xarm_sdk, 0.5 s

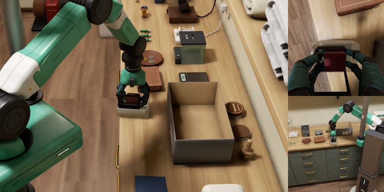R -14 555 48, 0 0 -100, 78 62 0, 47, tips 18 -32 146, 18 32 146, -18 32 146, -18 -32 146. Camera 884 -355 1082, -53 58 -62, 73 68 1
arm.set_servo_cartesian([-14.1, 555.0, 48.2, -179.9, 0.1, 128.5])
arm.set_gripper_position(319)
arm.move_thumb(18.4, -31.6, 146.2)
arm.move_index(18.4, 31.8, 146.3)
arm.move_middle(-18.4, 31.7, 146.3)
arm.move_ring(-18.4, -31.7, 146.3)

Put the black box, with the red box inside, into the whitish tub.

arm.set_servo_cartesian([-14.0, 554.8, 35.6, -180.0, 0.0, 128.5])
arm.set_gripper_position(220)
arm.move_thumb(18.4, -23.6, 145.2)
arm.move_index(18.4, 20.8, 144.3)
arm.move_middle(-18.4, 20.7, 144.3)
arm.move_ring(-18.4, -20.7, 144.4)
